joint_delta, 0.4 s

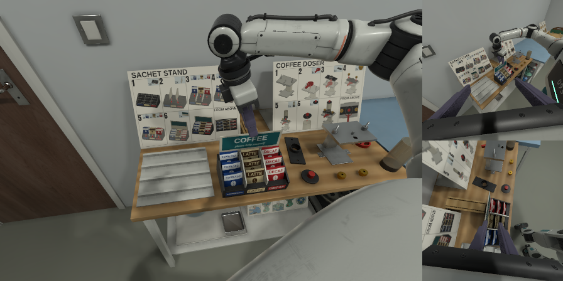R joints 103 56 -100 102 90 -107 -21, 427 -365 217, -13 -31 -94, -92 40 -1, 30. L joints 68 45 -12 135 -76 89 25, 333 82 462, 34 -78 -53, -90 -43 7, 128. Torso joints 398. Base. Camera 139 -44 571, 60 -39 -70, -54 -84 0

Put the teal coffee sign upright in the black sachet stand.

R642515405611602503580520 L500500499500499500500500 B500500500
